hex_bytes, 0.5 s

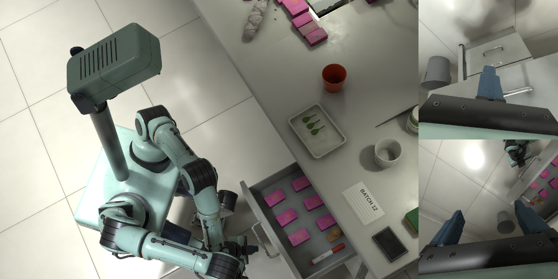R -173 1495 265, 0 100 0, 30 0 95, 94. L -153 1931 469, 47 85 24, -2 -26 96, 0. Camera 1961, -14 90 42, 99 16 0

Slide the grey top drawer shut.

8018008008008008000005859779CF800800800FEF
